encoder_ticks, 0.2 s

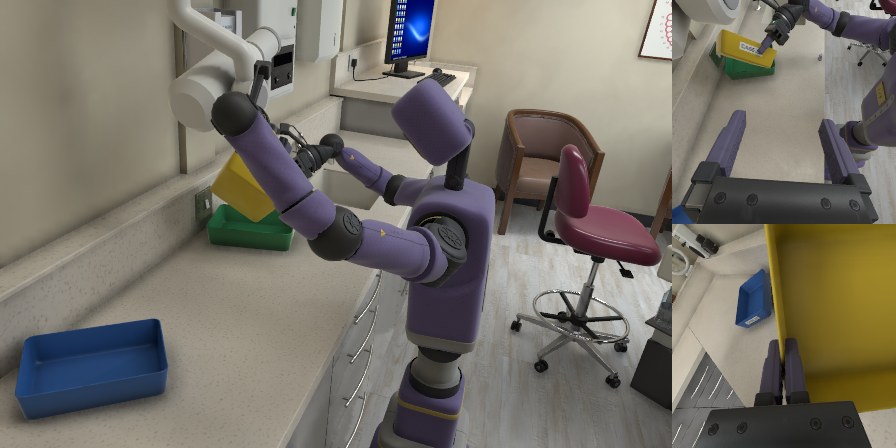R joints 62 46 -32 100 -92 59 18, 469 -102 258, 57 74 -37, 54 -67 -51, 3. L joints 124 53 -69 56 -37 104 -53, 354 205 444, 12 -87 -47, -99 -6 -15, 68. Torso joints 398. Camera -19 1034 713, 25 -88 -41, -95 -31 8
2757,2570,1684,3181,1002,2717,2248,3,3460,2653,1266,2689,1622,3232,1447,68,398

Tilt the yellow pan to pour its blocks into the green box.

2697,2598,1736,3196,1054,2668,2211,0,3460,2653,1267,2690,1622,3232,1448,68,398
